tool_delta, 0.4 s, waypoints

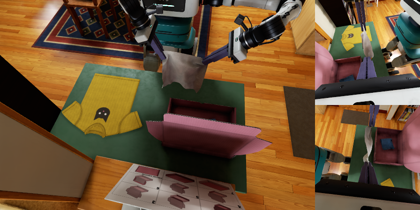R -5 599 583, 42 90 -10, -24 0 -97, 2. L 179 598 543, -67 73 15, 22 0 98, 2. Base. Camera 903, -4 87 49, 100 5 0

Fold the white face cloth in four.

R475500505500478499498 L495501512500502500498 B500500500
